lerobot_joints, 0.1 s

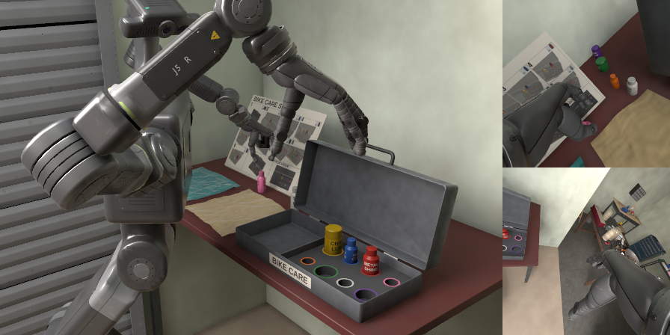R joints 30 110 14 102 110 -90 16, 314 -447 488, 0 0 -100, 100 0 0, 96, tips 15 -12 123, 21 106 124, 4 106 125, -13 107 122, -28 104 102. L joints 49 122 -78 123 81 -21 34, 273 512 141, 4 -13 -99, -96 -29 0, 38, tips 15 -20 125, 23 -73 125, 7 -73 125, -10 -41 66, -21 -39 60. Torso joints 305. Base. Camera 206 -1221 736, 1 94 -34, 100 -2 -2
{"right_j1.pos": 29.7, "right_j2.pos": 110.4, "right_j3.pos": 14.4, "right_j4.pos": 102.1, "right_j5.pos": 110.5, "right_j6.pos": -90.1, "right_j7.pos": 16.2, "right_grip.pos": 100, "right_thumb_x.pos": 14.9, "right_thumb_y.pos": -12.0, "right_thumb_z.pos": 123.1, "right_index_x.pos": 21.1, "right_index_y.pos": 105.6, "right_index_z.pos": 124.2, "right_middle_x.pos": 3.9, "right_middle_y.pos": 106.3, "right_middle_z.pos": 125.3, "right_ring_x.pos": -12.6, "right_ring_y.pos": 106.7, "right_ring_z.pos": 121.6, "right_little_x.pos": -28.2, "right_little_y.pos": 104.4, "right_little_z.pos": 102.2, "left_j1.pos": 49.4, "left_j2.pos": 121.9, "left_j3.pos": -78.0, "left_j4.pos": 123.1, "left_j5.pos": 80.5, "left_j6.pos": -21.1, "left_j7.pos": 33.6, "left_grip.pos": 40, "left_thumb_x.pos": 15.1, "left_thumb_y.pos": -20.1, "left_thumb_z.pos": 124.8, "left_index_x.pos": 23.3, "left_index_y.pos": -73.3, "left_index_z.pos": 125.5, "left_middle_x.pos": 6.9, "left_middle_y.pos": -73.2, "left_middle_z.pos": 125.1, "left_ring_x.pos": -9.6, "left_ring_y.pos": -40.6, "left_ring_z.pos": 65.9, "left_little_x.pos": -21.1, "left_little_y.pos": -39.2, "left_little_z.pos": 59.7, "t1.pos": 304.8, "forward.pos": 0.0, "left.pos": 0.0, "turn_left.pos": 0.0}

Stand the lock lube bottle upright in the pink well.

{"right_j1.pos": 29.7, "right_j2.pos": 110.4, "right_j3.pos": 14.4, "right_j4.pos": 102.1, "right_j5.pos": 110.5, "right_j6.pos": -90.1, "right_j7.pos": 16.2, "right_grip.pos": 100, "right_thumb_x.pos": 14.9, "right_thumb_y.pos": -12.0, "right_thumb_z.pos": 123.1, "right_index_x.pos": 21.1, "right_index_y.pos": 105.6, "right_index_z.pos": 124.3, "right_middle_x.pos": 3.9, "right_middle_y.pos": 106.3, "right_middle_z.pos": 125.3, "right_ring_x.pos": -12.6, "right_ring_y.pos": 106.7, "right_ring_z.pos": 121.6, "right_little_x.pos": -28.2, "right_little_y.pos": 104.3, "right_little_z.pos": 102.2, "left_j1.pos": 53.1, "left_j2.pos": 119.4, "left_j3.pos": -84.3, "left_j4.pos": 120.0, "left_j5.pos": 63.0, "left_j6.pos": -23.0, "left_j7.pos": 50.8, "left_grip.pos": 40, "left_thumb_x.pos": 15.3, "left_thumb_y.pos": -20.1, "left_thumb_z.pos": 124.8, "left_index_x.pos": 23.3, "left_index_y.pos": -73.3, "left_index_z.pos": 125.4, "left_middle_x.pos": 6.8, "left_middle_y.pos": -73.2, "left_middle_z.pos": 125.0, "left_ring_x.pos": -9.6, "left_ring_y.pos": -40.7, "left_ring_z.pos": 66.1, "left_little_x.pos": -21.6, "left_little_y.pos": -39.4, "left_little_z.pos": 59.2, "t1.pos": 304.7, "forward.pos": 0.0, "left.pos": -0.1, "turn_left.pos": 0.0}
